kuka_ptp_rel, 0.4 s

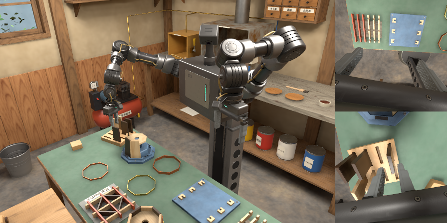R joints 115 32 -126 104 -64 15 -138, 529 -276 150, 0 0 -100, 89 45 0, 27. L joints -5 140 11 102 -78 49 115, 380 506 425, 0 0 -100, 0 -100 0, 110. Torso joints 735. Base. Camera 973 1084 920, -46 -77 -45, -85 53 -3

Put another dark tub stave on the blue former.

R: PTP_REL {A1 -2.93, A2 -0.15, A3 -0.40, A4 -0.50, A5 1.43, A6 -2.52, A7 -0.07}
R: GRIP(0.0)
L: PTP_REL {A1 0.23, A2 -0.08, A3 -0.03, A4 0.18, A5 -0.06, A6 -0.04, A7 0.04}
